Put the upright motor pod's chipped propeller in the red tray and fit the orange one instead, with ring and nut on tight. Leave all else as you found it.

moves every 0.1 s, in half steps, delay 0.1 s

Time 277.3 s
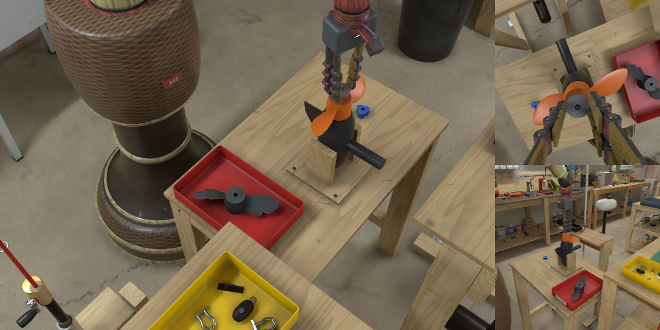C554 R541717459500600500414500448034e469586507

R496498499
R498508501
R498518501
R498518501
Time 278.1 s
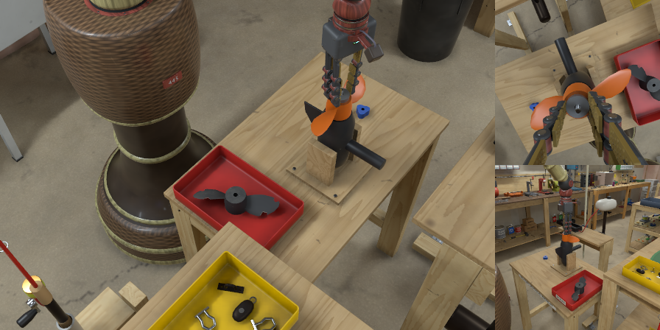C554 R541721459500600500414500448034e471588505

hold
hold
hold
hold
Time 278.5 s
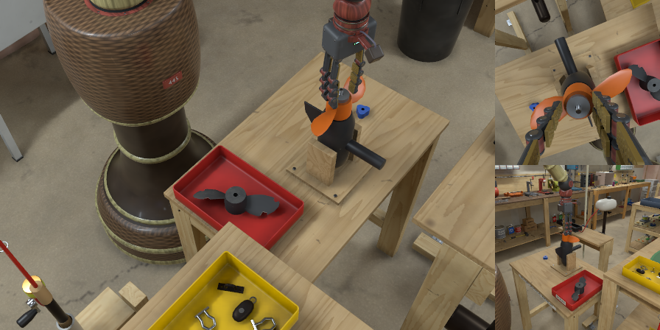C554 R541721459500600500414500448048e471588505

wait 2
R496472499
R497448503
R509438520489496500500
R519450542479490501500
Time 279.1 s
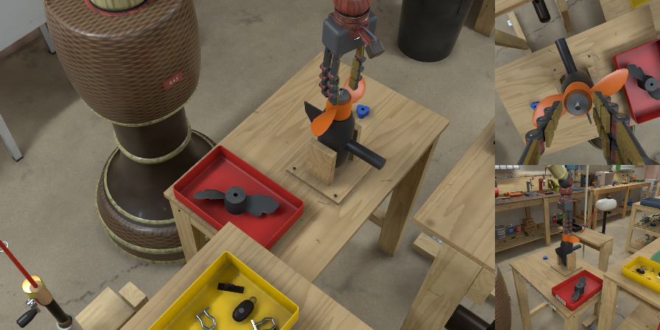C554 R541716459500600500414500448048e469586507

R529470560471486502500
R537488568466486501503
R539502573466484499500
R542510576467484497504
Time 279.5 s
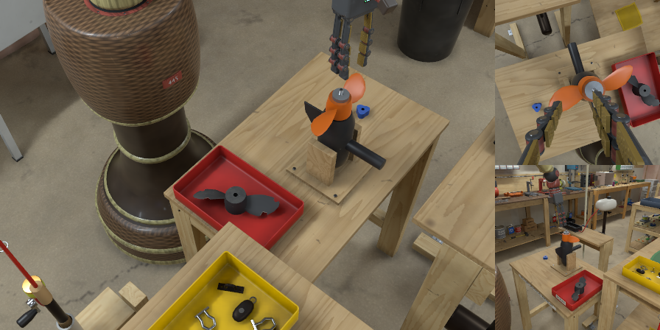C554 R546710468500599484418491443048e468581519

R543524580471482495500
R543540585477482495500
R538562578490484497500
R534578566504486499500
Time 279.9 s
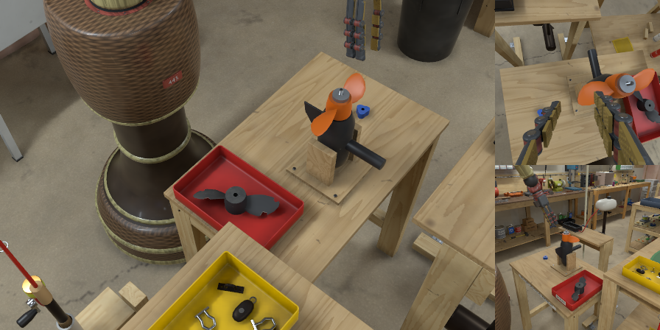C554 R557715487506591460427477436052e474584531

R525594548518488502500
R517600536527492505500
R508602523536496506500
R503600516539496508500
